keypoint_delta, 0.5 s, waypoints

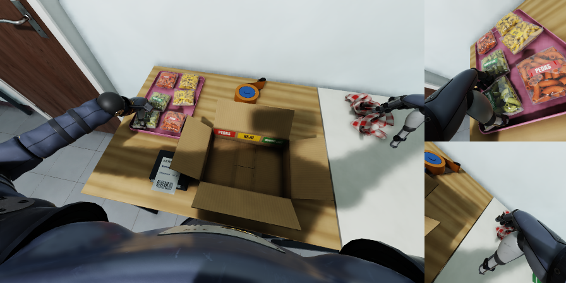R 493 390 276, 0 100 0, 12 0 99, 96, tips 15 -12 123, 21 106 124, 4 106 125, -13 107 122, -28 104 102. L -278 574 448, 0 100 0, -7 0 -100, 76, tips 15 -2 125, 21 -93 126, 4 -92 125, -12 -91 122, -27 -90 109. Base. Head 7 60. Camera 608, 0 87 50, 100 0 0

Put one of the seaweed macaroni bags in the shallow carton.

R501500500 L500467500502500527498500472t500489500i500507500m500506500r500507500l499504500 B500500500 E498499
